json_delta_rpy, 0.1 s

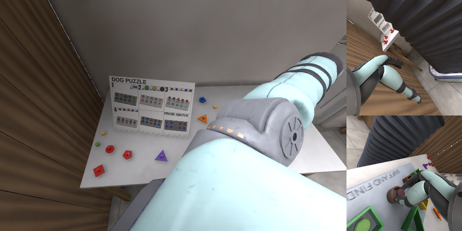R -98 -530 816, 0 -1 -100, 58 82 -1, 11, tips 12 22 104, 13 54 105, 6 38 53. L 67 330 814, 0 0 -100, -62 79 0, 81, tips 13 10 103, 18 -89 104, 3 -90 105. Base. Head -55 52. Camera 47 -63 1476, 33 -50 -80, -82 -57 2

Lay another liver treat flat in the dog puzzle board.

{"right": {"position": {"x": -0.1, "y": -0.1, "z": 1.2}, "grip": 0.26, "thumb": {"thumb_x": 0.1, "thumb_y": -5.1, "thumb_z": -0.1}, "index": {"index_x": 0.1, "index_y": 6.2, "index_z": -0.2}, "middle": {"middle_x": 0.0, "middle_y": -1.1, "middle_z": 3.0}}}
